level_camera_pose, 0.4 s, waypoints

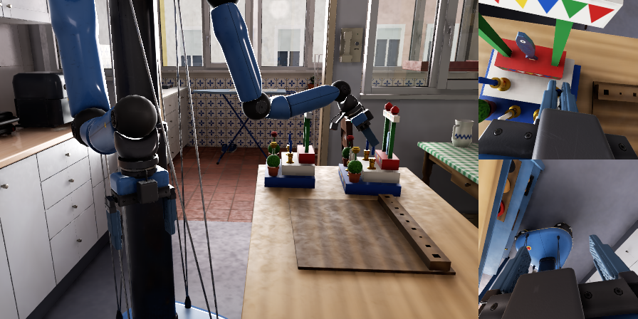R -182 330 653, 0 100 0, -83 0 -56, 94. L 487 314 1341, 58 81 -9, -15 0 -99, 9. Base. Camera 495, 0 27 96, 100 0 0
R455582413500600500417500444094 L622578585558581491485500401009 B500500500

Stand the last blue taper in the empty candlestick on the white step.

L622581585558581491484500401000
